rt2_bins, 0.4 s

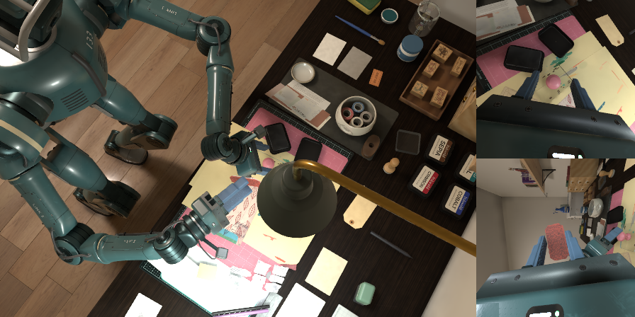R 598 -98 257, 44 90 8, 24 -3 -97, 37. L 604 55 71, 53 38 -76, 60 -80 1, 62. Base. Camera 709 -408 1312, -13 33 -94, 91 42 1

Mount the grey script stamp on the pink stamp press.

0 128 128 128 128 128 128 175 132 132 101 128 128 130 112 128 128 128
